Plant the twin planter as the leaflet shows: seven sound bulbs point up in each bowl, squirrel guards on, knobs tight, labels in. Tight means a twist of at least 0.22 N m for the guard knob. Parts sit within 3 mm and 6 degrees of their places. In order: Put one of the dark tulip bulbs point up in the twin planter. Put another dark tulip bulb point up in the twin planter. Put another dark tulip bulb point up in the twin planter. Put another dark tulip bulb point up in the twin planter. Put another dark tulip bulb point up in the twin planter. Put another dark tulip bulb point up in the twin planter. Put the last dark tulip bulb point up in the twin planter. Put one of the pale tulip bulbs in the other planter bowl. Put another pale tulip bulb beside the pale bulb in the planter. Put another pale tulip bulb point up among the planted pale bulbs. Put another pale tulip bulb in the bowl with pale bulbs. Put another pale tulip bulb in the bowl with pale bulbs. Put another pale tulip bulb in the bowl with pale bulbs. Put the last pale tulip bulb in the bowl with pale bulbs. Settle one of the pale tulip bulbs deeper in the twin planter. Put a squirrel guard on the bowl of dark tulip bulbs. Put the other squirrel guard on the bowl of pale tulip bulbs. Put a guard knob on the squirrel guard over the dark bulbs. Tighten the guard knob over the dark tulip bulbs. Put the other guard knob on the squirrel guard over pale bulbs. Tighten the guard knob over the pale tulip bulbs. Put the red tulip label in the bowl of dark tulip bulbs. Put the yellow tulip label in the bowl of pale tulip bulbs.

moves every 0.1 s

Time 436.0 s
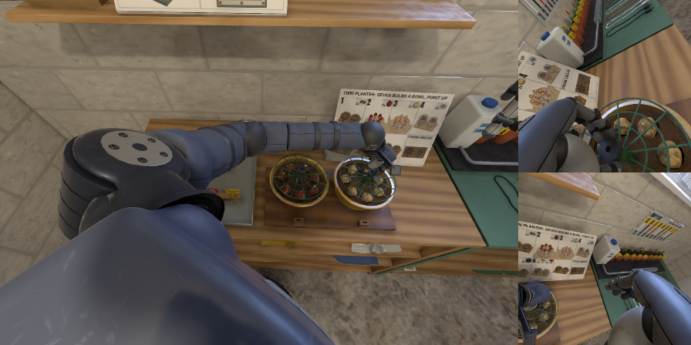C558 R596559310500600500573500569096t515488623i521606624m504606625r487607622l472604602e615540227 L596651343500600500405500468028t515477624i524435626m507434625r490460566l479461559e493601335 E546557

L499501499500511500500t503470490i497515494m499515494
L499501499500522500500t501479494i498512496m500510496r500500497l501500497
L499501499500529500500r500500497l501499497
L500501499499533500500t498477493i498514495m500511495r500500497
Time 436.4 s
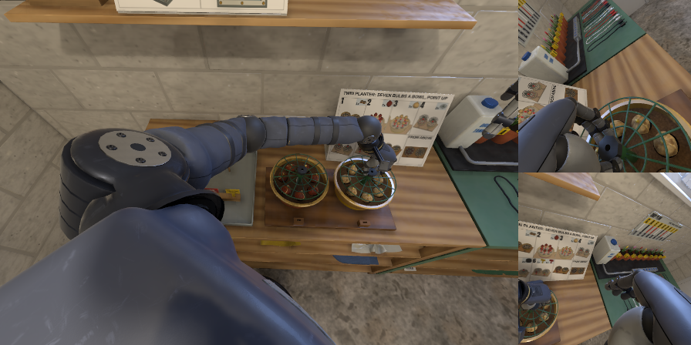C558 R596559310500600500573500569096t515488623i521606624m504606625r487607622l472604602e616540227 L596652343500600500400500495024t519475624i524435625m506436625r490460562l479461555e493598336 E546557

L500500499499532500500t497475492i498515495m500513495r500500497l500500498
L499500500500528500500t495472490i498516495m500514494r500500497l500500498
L499500500500517500500t492472490m500513495l500500498
Lt489473490m500512495r500499498l500499498
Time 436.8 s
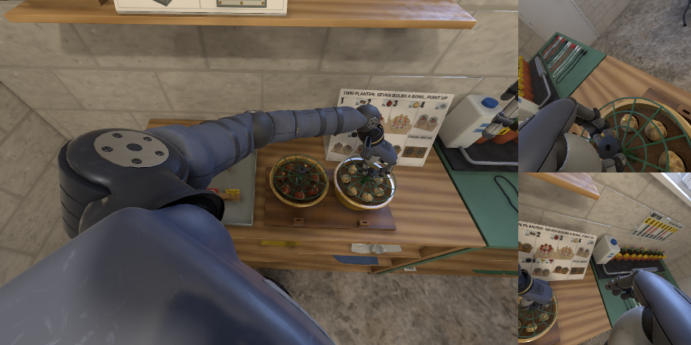C558 R596559310500600500573500569096t515488623i521606624m504606625r487607622l472604602e615540227 L596652343500600500405500531022t526474624i524435625m506438624r490460559l479460553e497595336 E546557

L498500499500502500500t486473490m500511495r500499498
hold
Lt494480494i499512496m500509496r500499499
L499500500t496493499i500504499m500503499r500500501
L499498501500500500500t500501500i500499500m500499500
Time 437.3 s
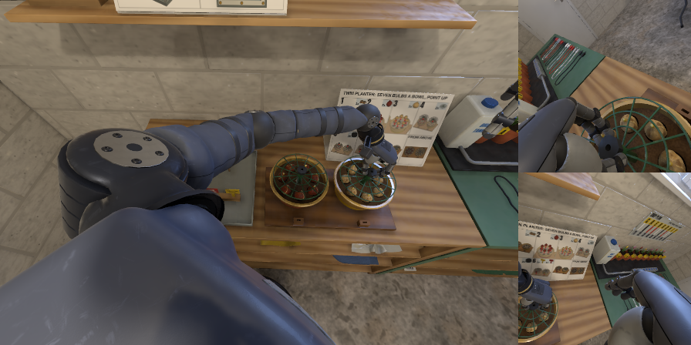C558 R596559310500600500573500569096t515488623i521606624m504606625r487607622l472604602e615540227 L596651343500600500405500532023t527474624i524434626m505438625r490459557l479459551e498595336 E546557

L499489500t499502500i500498500m500498500
L499478500500500500500t499503500i499497500m500497500
L500471500t499504500i499497500m500497500
L500472500t495508500i500491500m500489500r500500503l500500503
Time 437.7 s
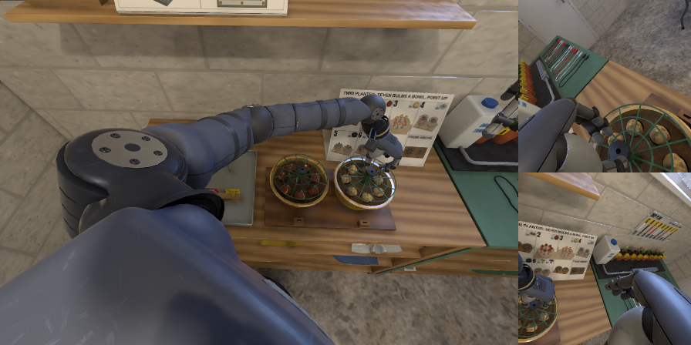C558 R596559311500600500573500569096t515488623i521606624m504606625r487607622l472604602e616540228 L596643343500600500405500532032t526478624i523430626m505433625r490460558l479459552e497593338 E546557

L500473500t492506500m501490500r500501504l500501503
L500475500t492504500l500501506
L501484500t495501500r500500502
Lt497500500m500499500r500500502l501501504
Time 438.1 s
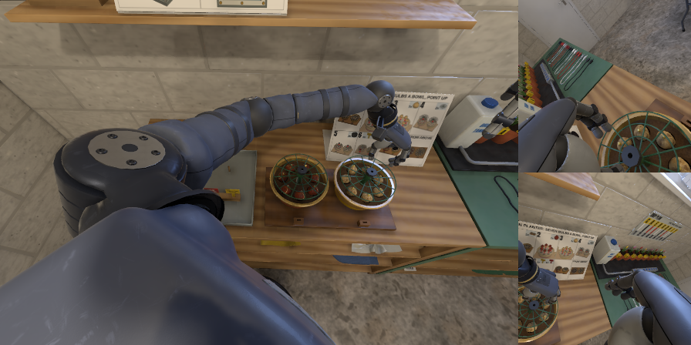C558 R596559311500600500573500569096t515488623i521606624m504606625r487607622l472604602e615540228 L596634343500600500405500532044t517483624i524423626m506424625r491460562l478461558e497589341 E546557

Lr500500502l500500502
Lr500500502l500500501
L500499500
Lt499503501i499496501m500504498
Lt499512502i497487501m499520487r500500501
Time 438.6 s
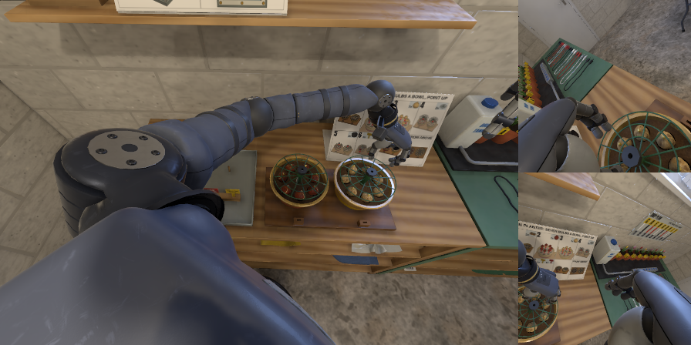C558 R596559310500600500573500569096t515488623i521606624m504606625r487607622l472604602e615540228 L597634343500600500405500532046t515485625i523420626m506427623r491460565l478461559e497589340 E546557

Lt499522501i495479500m499527472
Lt500524498i494479498m500525459
Lt500517497i494485497m501512465r499500501
Lm501505483
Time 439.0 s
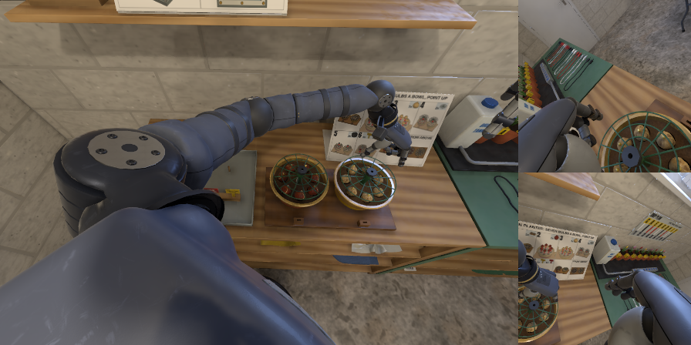C558 R596559310500600500573500569096t515488623i521606624m504606625r487607622l472604602e615540228 L597634343500600500405500532070t515510623i516396624m506456579r490460566l478461559e497589340 E546557

Lm500501493
Lm500500497
hold
L498500500t500496501i500504501
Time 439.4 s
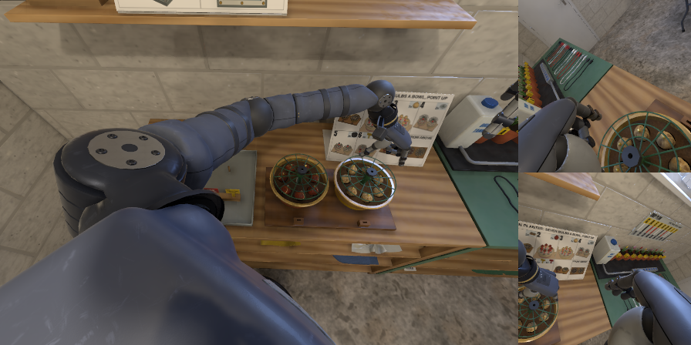C558 R596559310500600500573500569096t515488623i521606624m504606625r487607622l472604602e615540228 L596634343500600500405500532071t515512623i515396624m506456575r490460566l478461559e497589340 E546557

L489499499500505500500t500489501i500512501
L478498499499510500500t500487501i500512501
L466500499499512500500t500487500i500509499
L456504498499513501500t500488500i500509499
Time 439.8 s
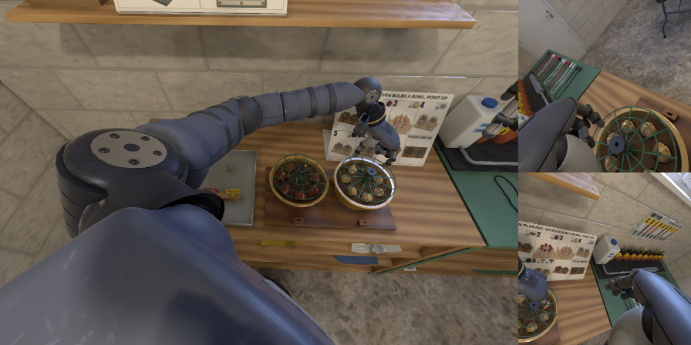C558 R596559311500600500573500569096t515488623i521606624m504606625r487607622l472604602e615540228 L585634343500600499410500545048t515496624i515411625m506456575r490460566l478461559e490590343 E546557

L446508498499515501500t500487500i500511500
L440511498498516501500t500487500i500513500e452502509
L438512497498516501500t500489500i500512500
L438513497499516501500t500491500i500512500
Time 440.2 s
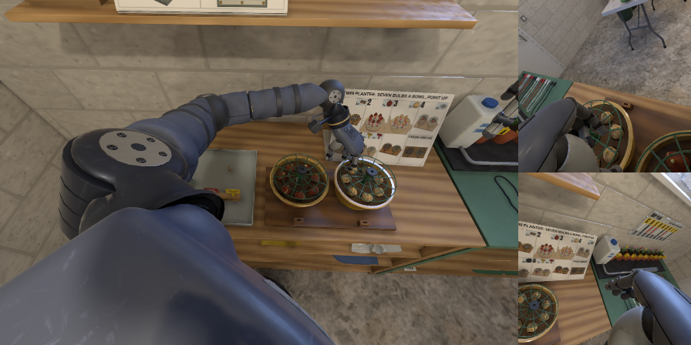C558 R596559310500600500573500569096t515488623i521606624m504606625r487607622l472604602e616540227 L560638342499600498423500564026t515482624i515426625m506456574r490460566l478461559e470591346 E546557

L438513497499516501500t500492500i500510500
L437514497498516501500t501492500i500505500
L437514497498515501500t501499499i500504499
L438515497499515501500t501489497i501514496m500500498r500499498l501500499
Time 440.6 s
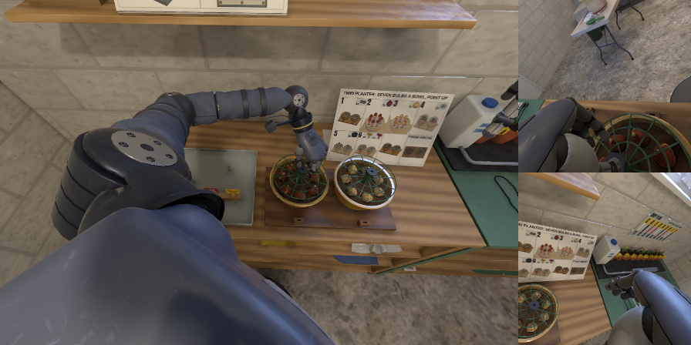C558 R596559310500600500573500569096t515488623i521606624m504606625r487607622l472604602e615540227 L534644340498600498439501580014t515475624i515435625m506456574r490460566l478461559e449590346 E546557

L438515497499515502500t500499500i500502500m500500499r500499500l501500500
L438515497499515502500t500489498i501508498m500500499r500499499l500500499
L439516497499515502500t499503502i499494502m500500501r500500501l500500501
L439517497499515501500t500496499i500503499l501500500
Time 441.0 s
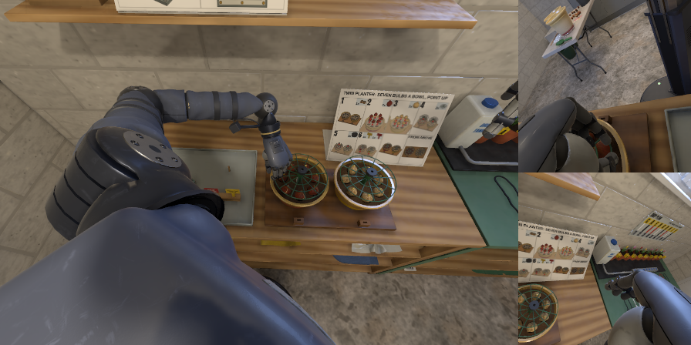C558 R596559310500600500573500569096t515488623i521606624m504606625r487607622l472604602e616540228 L507651339495600498459500591006t515469624i516439624m506456574r490460565l479461559e432584343 E546557

L439517498499515501500t500505501i499494501l500500501
L439516497499516502500i499496501
L439517497499516502500
L441518497499516502500
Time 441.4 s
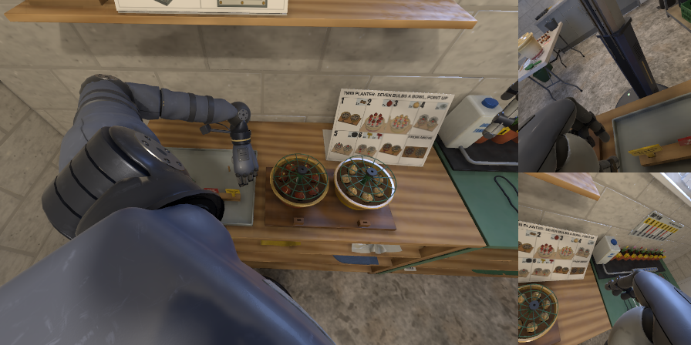C558 R596559310500600500573500569096t515488623i521606624m504606625r487607622l472604602e616540227 L481658338493600498481501598011t515472624i515435625m506456574r490460566l478461560e420575339 E546557

L447517498500515501500i500499500
L453516498500514501500l501500500
L463516498500512501500
L474514498500511501500
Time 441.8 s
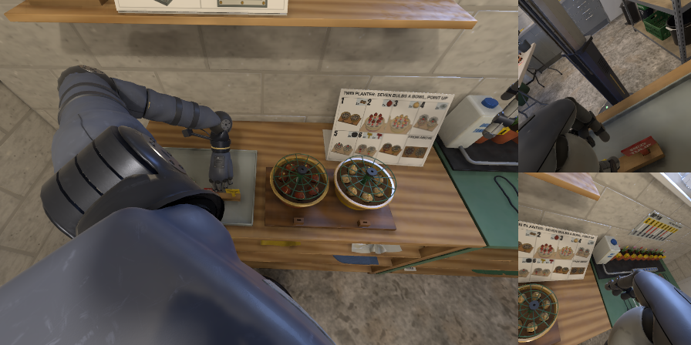C558 R596559311500600500573500569096t515488623i521606624m504606625r487607622l472604602e616540228 L462665337492600499501501600012t515472624i515435625m506456574r490460566l479461560e415569337 E546557

L487508499
L496502500500502501500
L500500500
hold
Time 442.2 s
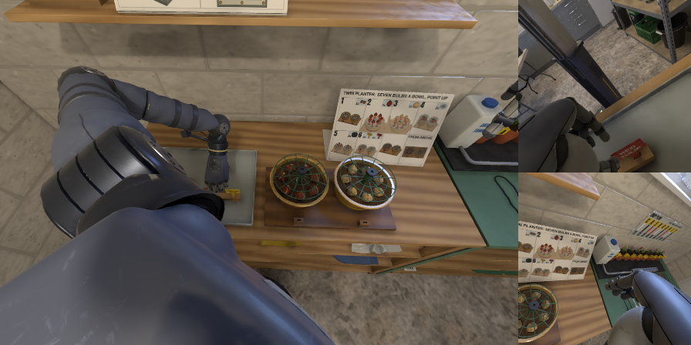C558 R596559310500600500573500569096t515488623i521606624m504606625r487607622l472604602e615540227 L460667337491600499505501600012t515472624i515435625m506456574r490460566l479461560e415570337 E546557

L501501500
L501507501
L501513501
L500516500
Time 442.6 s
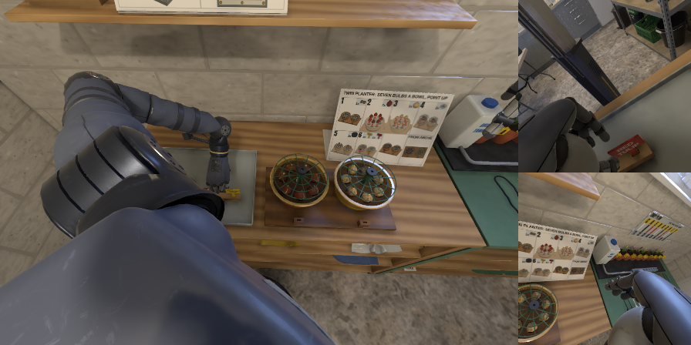C558 R596559311500600500573500569096t515488623i521606624m504606625r487607622l472604602e616540228 L460670338491600499505501600012t515472624i515435625m506456574r490460566l479461560e416572337 E546557

L500514500e506508502
L500508500
hold
hold
Lt500497500i500504500
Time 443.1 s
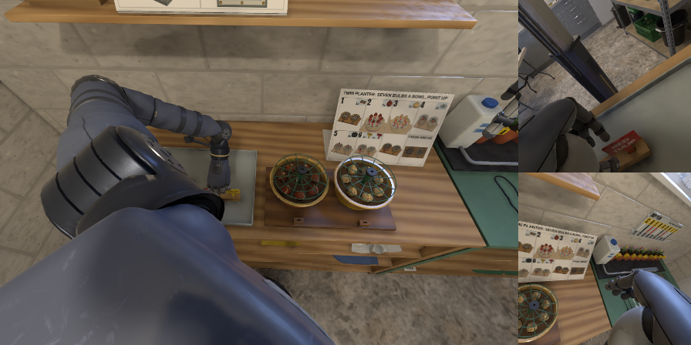C558 R596559311500600500573500569096t515488623i521606624m504606625r487607622l472604602e615540228 L460673338491600499504501600012t515472624i515435625m506456574r490460566l479461560e417574338 E546557

L499500499t500496500
Li501505500
Lt500497500i501505500
Lt500497500i501505500
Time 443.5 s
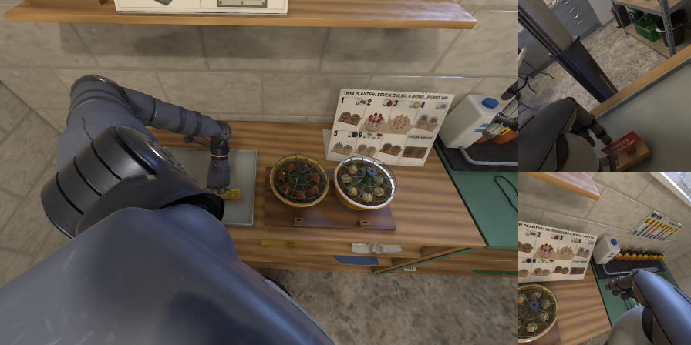C558 R596559310500600500573500569096t515488623i521606624m504606625r487607622l472604602e616540227 L460674338491600499504501600004t515468624i516441626m506456574r490460566l479461560e417574338 E546557

Lt500497500i500505500
Lt500497500i500505500
Lt499497500i500505500
Lt500496501i501504500
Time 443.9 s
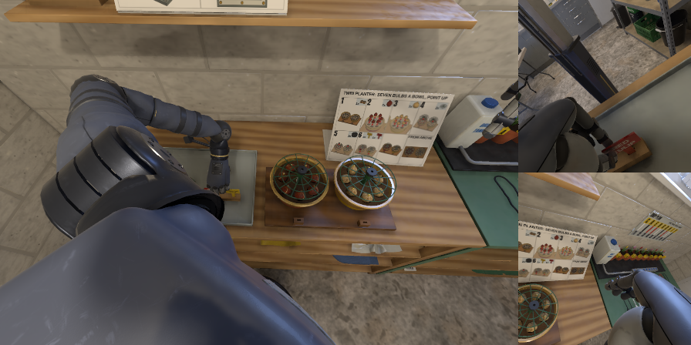C558 R596559310500600500573500569096t515488623i521606624m504606625r487607622l472604602e616540228 L460674338491600499504501600000t515464624i516447626m506456574r490460566l479461560e417574338 E546557

Lt500496500
Lt500499500
Lt500496498i500507498
Lt501492497i502511496m500500497r500500497l500500497
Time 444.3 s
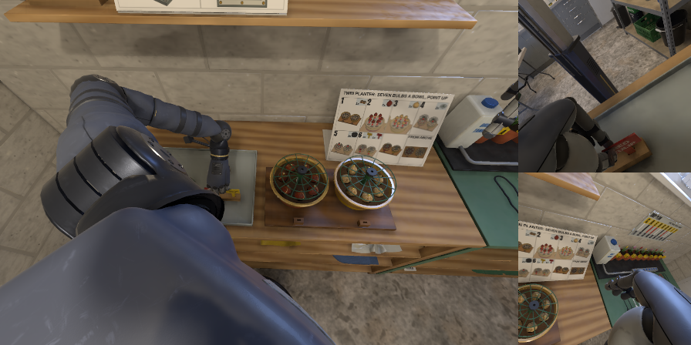C558 R596559310500600500573500569096t515488623i521606624m504606625r487607622l472604602e615540228 L460674338491600500504501600000t515463624i517449626m506456574r490460566l479461559e417574338 E546557

Lt501488496i502513495
Li502511496m500500497r500500497l501500497
L500498500m500500497r500500497l501499498
L500488500m500500497l501499498
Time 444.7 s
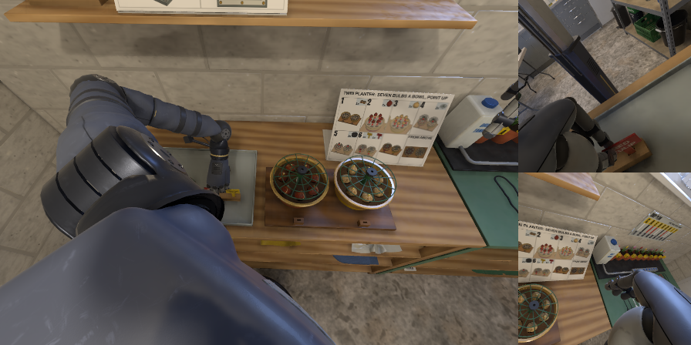C558 R596559310500600500573500569096t515488623i521606624m504606625r487607622l472604602e616540227 L460673337491600499504501600000t515462624i517449625m506456570r490460562l479460556e417574338 E546557

L502477499m500500497r500500497l500500498
L510472495m500500497l500500498
L520474489500501501500m500500497r500499497l500500498
L535485481500502502500
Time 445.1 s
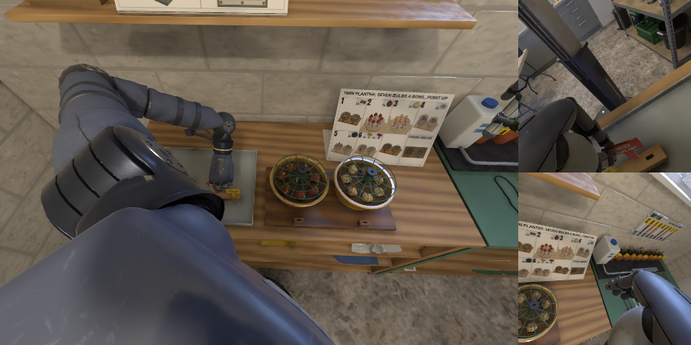C558 R596559311500600500573500569096t515488623i521606624m504606625r487607622l472604602e616540228 L466662335490600500506501600000t515462624i517450625m506456566r490459559l479460553e416569338 E546557

L548496476t502489496m500500497r500499498l500499498
L555502475499501501500
L556503476
L556503478499500500500m500499499r500499499l500499499
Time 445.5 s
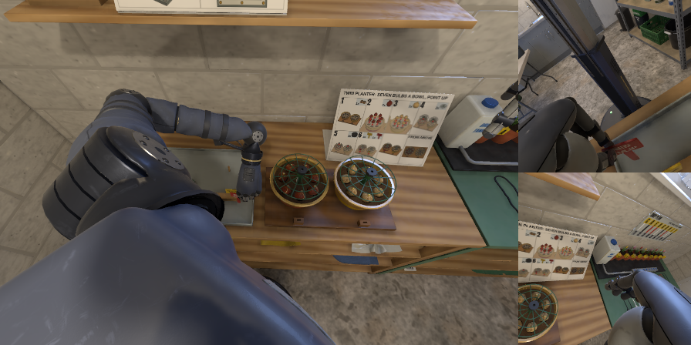C558 R596559310500600500573500569096t515488623i521606624m504606625r487607622l472604602e615540227 L489663324489599499507502600000t515462624i517450625m506456563r490459557l478459552e427584340 E546557

L556503479499499499500
L557501480
L557499481500498498500t503489496r499499499e545524501
L558498483501497498500
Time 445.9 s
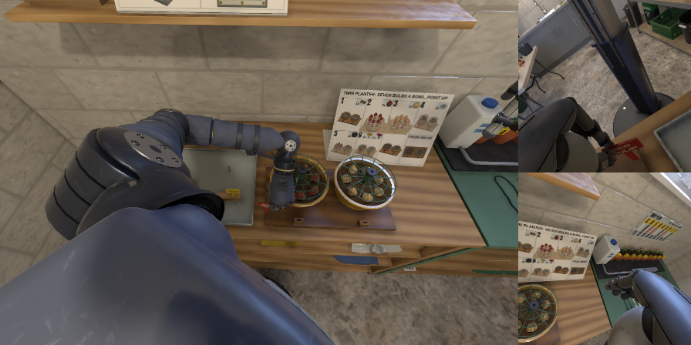C558 R596559311500600500573500569096t515488623i521606624m504606625r487607622l472604602e616540228 L514663316490600498505502600000t515462624i517450625m506455563r490458556l478458551e445597340 E546557

L557498485502497498500
L552498487504498498500
L545499490506498498500
L535502492506499499500
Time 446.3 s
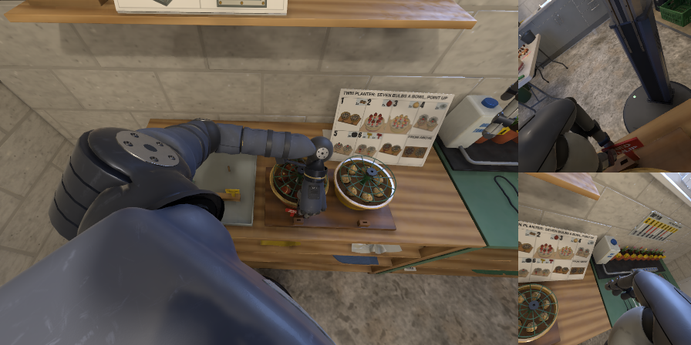C558 R596559310500600500573500569096t515488623i521606624m504606625r487607622l472604602e615540228 L535663311492600504501496600000t515462624i517450625m506455563r489457556l478458551e464604339 E546557

L526505493505500500500
L514504496504500500500
hold
hold
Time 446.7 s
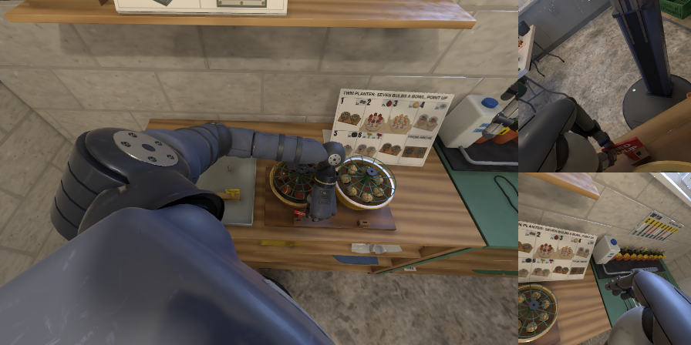C558 R596559311500600500573500569096t515488623i521606624m504606625r487607622l472604602e615540228 L540664309492599509501491600000t515462624i517450625m506455563r489457556l478458551e471605337 E546557

hold
hold
L500500500498497500500
L501501501497494500500
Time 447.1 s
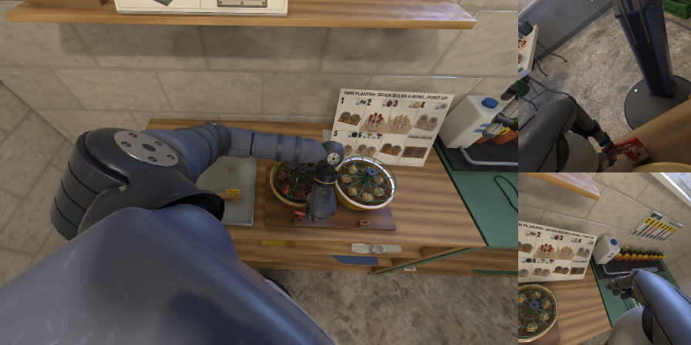C558 R596559311500600500573500569096t515488623i521606624m504606625r487607622l472604602e615540228 L540664310492599507498493600000t515462624i517450625m506455563r489457556l478458551e471605337 E546557

L500502502496493500500
L499502501496493500500
L499501501496493500500
L500501501497493500500
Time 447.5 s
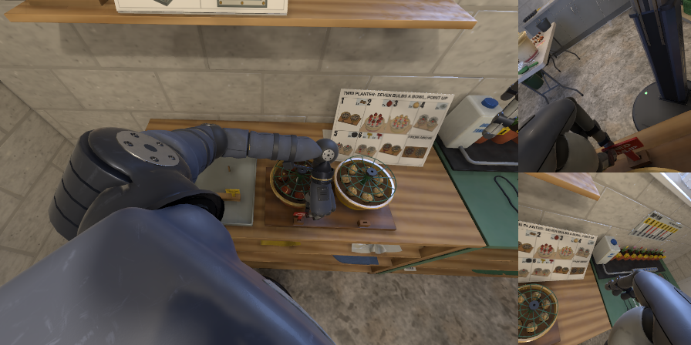C558 R596559310500600500573500569096t515488623i521606624m504606625r487607622l472604602e616540227 L540665310491600500488499599000t515462624i517450625m506455563r489457556l478458551e468606336 E546557

hold
hold
hold
hold
L500500499499499500500
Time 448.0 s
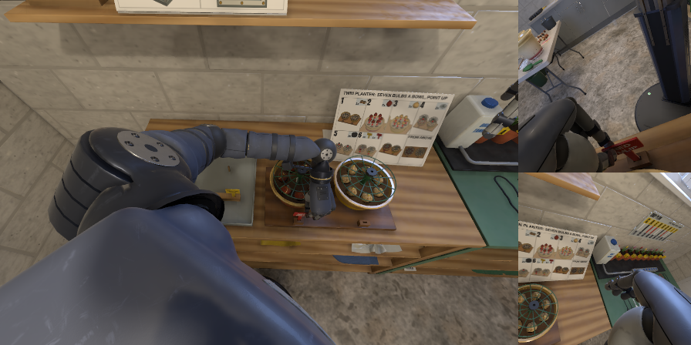C558 R596559310500600500573500569096t515488623i521606624m504606625r487607622l472604602e615540228 L540665310491600499486500599000t515462624i517450625m506455563r489457556l478458551e467606336 E546557

L501502499
L500504499t503488496
L500505500
L500505500
